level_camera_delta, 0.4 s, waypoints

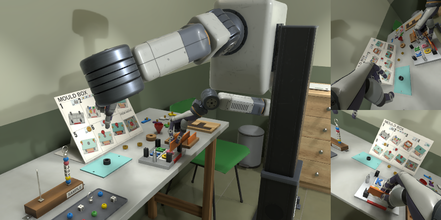R 47 482 1128, -19 96 -22, -88 -6 47, 1, tips 15 40 125, 24 56 126, 7 56 126, -10 41 58, -21 41 53. L -196 342 964, -17 98 10, 3 11 -99, 27, tips 16 -18 124, 15 -76 126, 6 -43 74, -9 -40 66, -21 -39 60. Base. Camera 574, 0 30 95, 100 -1 0

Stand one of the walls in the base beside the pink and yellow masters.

R500504501500500499499t501508498i499495498m499496498r500500500l501499501 L500500500t500499500i500500500m500500500r500500500l500500500 B500500500
